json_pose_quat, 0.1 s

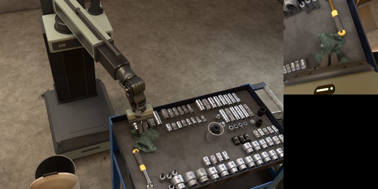R 766 181 912, 34 8 -94, -6 -99 -11, 6. Camera 1470 -147 2063, -61 26 -75, 34 94 5
{"arm": {"position": [0.766, 0.181, 0.912], "rotation": [0.050, -0.983, 0.041, -0.172], "gripper": 0.006}}

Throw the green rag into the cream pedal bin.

{"arm": {"position": [0.772, 0.213, 0.912], "rotation": [0.050, -0.983, 0.041, -0.170]}}
